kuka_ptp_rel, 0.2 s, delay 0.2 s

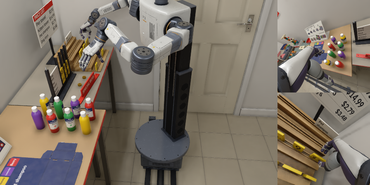R joints 106 117 -126 76 90 -30 -3, 251 -786 925, 0 0 -100, 80 -60 0, 33, tips 15 23 124, 24 71 126, 7 71 125, -10 40 66, -21 39 59. L joints 90 24 -81 116 56 -98 87, 502 13 1148, 0 0 -100, -100 0 0, 96, tips 15 12 123, 21 -106 124, 4 -106 125, -13 -107 122, -28 -104 102. Torso joints 792. Base. Camera 884 1160 1855, -40 -69 -61, -86 52 -2

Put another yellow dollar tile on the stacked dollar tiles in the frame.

R: PTP_REL {A1 1.48, A2 -0.45, A3 -2.96, A4 -1.15, A5 1.17, A6 1.62, A7 -0.98}
R: GRIP(16.7)
R: SET_thumb({thumb_x 0.1, thumb_y 3.5, thumb_z 0.0})
R: SET_index({index_x 0.0, index_y -4.5, index_z 0.0})
R: SET_middle({middle_x 0.0, middle_y -3.8, middle_z 0.0})
L: PTP_REL {A1 0.01, A2 0.00, A3 0.01, A4 0.06, A5 0.01, A6 -0.04, A7 0.05}
